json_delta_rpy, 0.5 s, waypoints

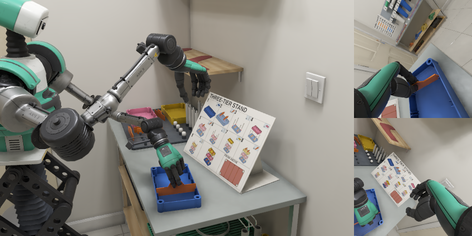R 553 -176 398, 12 11 -99, 75 64 16, 29, tips 15 25 124, 21 69 125, 4 69 125, -12 70 122, -28 72 109. L 499 -127 68, 31 -3 -95, -16 98 -9, 0, tips 15 -39 124, 24 -51 126, 6 -54 125, -10 -43 56, -22 -42 51. Base. Camera 380 -1168 694, 12 93 -34, 99 -14 -4

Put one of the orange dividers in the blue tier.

{"right": {"position": {"x": 0.1, "y": -0.1, "z": 0.0}, "thumb": {"thumb_x": 0.0, "thumb_y": 0.1, "thumb_z": 0.0}, "index": {"index_x": 0.0, "index_y": 0.0, "index_z": 0.4}, "middle": {"middle_x": 0.0, "middle_y": -0.5, "middle_z": 0.5}, "ring": {"ring_x": 0.0, "ring_y": -0.1, "ring_z": 0.0}, "little": {"little_x": 0.1, "little_y": -0.2, "little_z": 0.0}}, "left": {"position": {"x": 1.2, "y": 0.5, "z": -18.5}, "rotation": {"roll": 0.1, "pitch": 0.6, "yaw": 0.0}, "thumb": {"thumb_x": 3.3, "thumb_y": -11.5, "thumb_z": -3.9}, "index": {"index_x": -0.4, "index_y": 1.5, "index_z": -1.2}, "middle": {"middle_x": 0.3, "middle_y": 4.0, "middle_z": -2.0}, "ring": {"ring_x": 0.3, "ring_y": 0.6, "ring_z": 0.1}, "little": {"little_x": 0.4, "little_y": 0.0, "little_z": 0.1}}, "base": {"forward": 0.2, "left": 0.1, "turn_left": 0.0}}
